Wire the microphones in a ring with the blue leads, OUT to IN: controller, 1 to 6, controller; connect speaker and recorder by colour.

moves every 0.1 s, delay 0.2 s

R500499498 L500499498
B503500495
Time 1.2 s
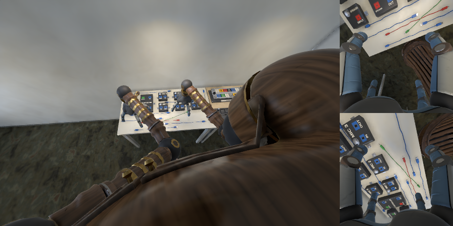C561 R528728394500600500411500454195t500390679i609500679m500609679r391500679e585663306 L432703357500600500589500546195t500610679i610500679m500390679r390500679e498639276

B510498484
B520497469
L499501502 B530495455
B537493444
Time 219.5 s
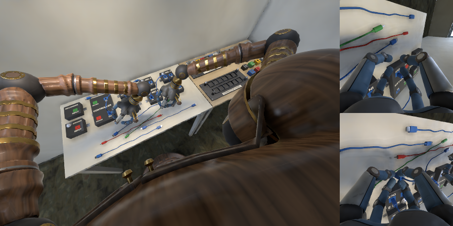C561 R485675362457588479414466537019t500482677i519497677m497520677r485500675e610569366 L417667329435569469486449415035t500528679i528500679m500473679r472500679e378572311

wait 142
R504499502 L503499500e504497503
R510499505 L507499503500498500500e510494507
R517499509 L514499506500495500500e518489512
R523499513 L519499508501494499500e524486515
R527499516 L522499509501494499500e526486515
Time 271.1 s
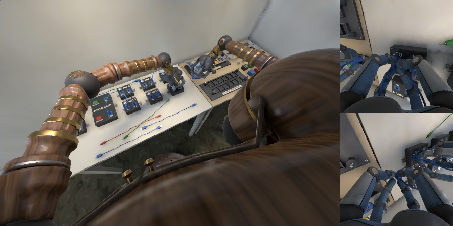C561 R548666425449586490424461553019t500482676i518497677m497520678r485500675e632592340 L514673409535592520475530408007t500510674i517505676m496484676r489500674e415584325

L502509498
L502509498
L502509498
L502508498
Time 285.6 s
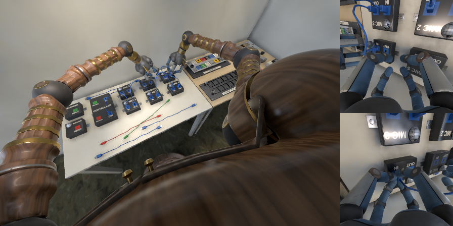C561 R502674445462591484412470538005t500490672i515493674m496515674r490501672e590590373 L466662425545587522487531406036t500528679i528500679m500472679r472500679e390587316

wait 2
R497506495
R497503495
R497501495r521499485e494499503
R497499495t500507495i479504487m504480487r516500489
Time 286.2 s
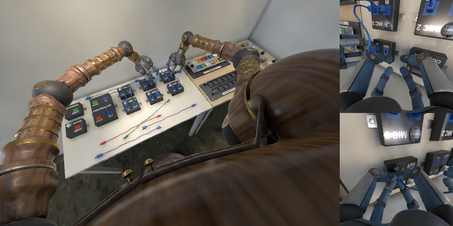C561 R502675444462591484412470538005t500490672i515493674m496515674r490501672e590591373 L466662425545587522487531406036t500528679i528500679m500472679r472500679e390586316

R498500495t500503498i493502496m501493496r506500496
R498501496t500499500i501500500m500501500r500501500
R499502496t500499500i501500500r499500500
Rt500499500i501500500m501501500r498500500
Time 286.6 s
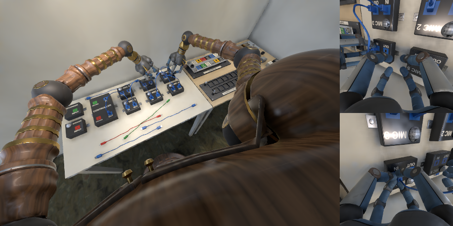C561 R502675444463591484412471538006t500489672i515493675m495516674r489500673e590590372 L466662425545587522487531406036t500528679i528500679m500472679r472500679e389586315

hold
hold
Rm502499499
hold
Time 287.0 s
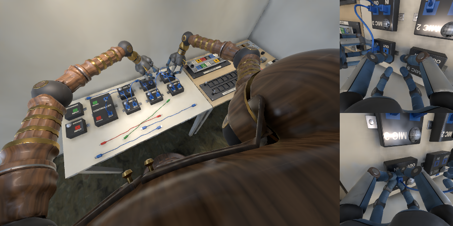C561 R502676443462591483412471538011t500488672i517493675m494518675r487501673e590590373 L466662425545587522487531406036t500528679i528500679m500472679r472500679e390586315

hold
Rm502498499 L500489498499499502500
Rm503498499 L500476499498500506500
R499497498 L500459499496500510500e518463516
R500495498t500498499i502500499m503500499r498500500 L499449497493500513500e525455517
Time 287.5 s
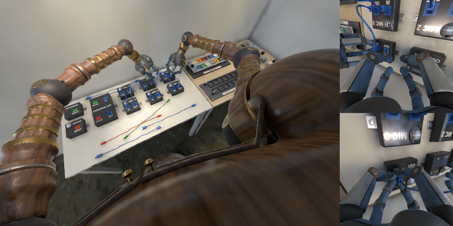C561 R502676443462591483412471538011t500487672i517493675m494518675r487501673e591590372 L466659424543588521487529405036t500528679i528500679m500472679r472500679e390585315

R500488498500500499500i502500500 L494450489494502513500e517458511
R500478498501500498500i502500500m503500499r498500500 L486460478495505512500e502466502
R499464498502499496500t500499500 L473475465497507509500e478478490
R500452499503498494500t500496503i503502501m501502501r496500502e496484506 L465486455499509505500e461488480
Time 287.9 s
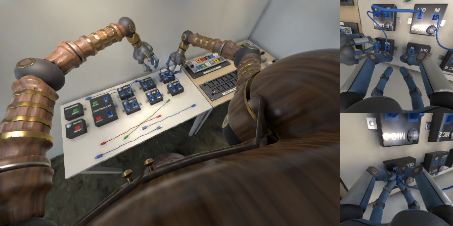C561 R501673443463591483412471538014t500486671i519493675m496520675r486501673e590589372 L464640421526596514480519404036t500528679i528500679m500472679r472500679e394568320

R500441501505498491500t500492505i506504502m501505503r492500504e495459509 L460492450500510504500e454491473
R499441499506497489500t500490506i506505503m502507504r491499505e492445511 L461496449500510504500e455495470
R492445498507496489500t500492504i506504503m502506503r492499504e485450510 L462495449499510503500e458494468
R482462494509495489500t500495502i504503502r494499502 L462496449499510503500e461495467
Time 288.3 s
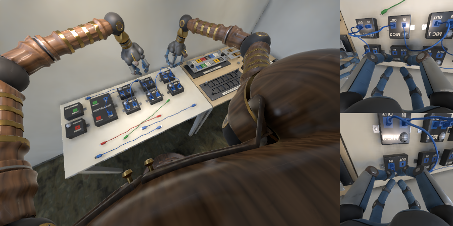C561 R502651444474596488408479534022t500480675i523496676m498522676r480501675e592576375 L449633402519598511466517407036t500528679i528500679m500472679r472500679e378559311

R467485490512494489500t500497501m501502501 L461496449499511503500e463494465
R453505485515492489500r498500501 L461496449499511503500e465496463
R444516482516491489500m500501501 L461496449499510503500e468495462
R441520480516491489500 L461496449498510504500e470494460
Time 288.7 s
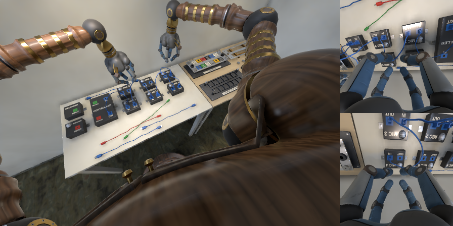C561 R492639441491600503403490523034t500473678i527500678m500527678r473500678e586558378 L432632381515598509452515414036t500528679i528500679m500472679r472500679e359555295

R441521480516491488500 L462496449498510504500e472493458
R441522480516491488500 L462496449499511503500e475494457
R441522480516491487500 L462495449499511503500e475494452
R441522479516492487500 L462495449498510503500e477495450
